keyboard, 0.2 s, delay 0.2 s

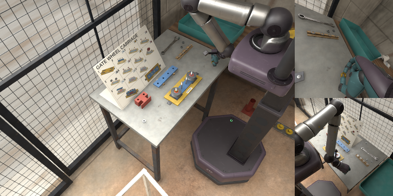R 354 1044 1011, 0 100 0, -2 0 100, 5, tips 18 32 106, 18 60 108, 7 44 64, -9 41 57, -21 41 52. Base. Camera 1883, -5 81 59, 100 6 0

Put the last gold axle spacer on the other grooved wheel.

> a24 r9 s16 q8 x5
